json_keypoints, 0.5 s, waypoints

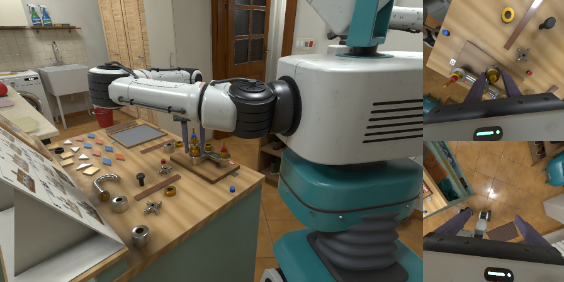R 384 -216 260, 0 0 -100, 0 -100 0, 128. L 417 312 81, 0 0 -100, 23 97 0, 46. Base. Camera -369 388 481, 89 -16 -42, -18 -98 -2
{"right": {"points": [383.5, -216.4, 379.5, 383.6, -142.4, 259.6, 383.6, -290.4, 259.5]}, "left": {"points": [417.2, 312.4, 201.3, 424.6, 344.6, 81.3, 409.7, 280.0, 81.3]}, "base": [0.0, 0.0, 0.000]}

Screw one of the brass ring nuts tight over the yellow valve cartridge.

{"right": {"points": [383.6, -216.5, 379.6, 383.6, -142.5, 259.6, 383.6, -290.5, 259.6]}, "left": {"points": [417.2, 311.4, 201.0, 392.2, 332.9, 80.9, 442.5, 289.8, 81.0]}, "base": [0.0, 0.1, 0.000]}
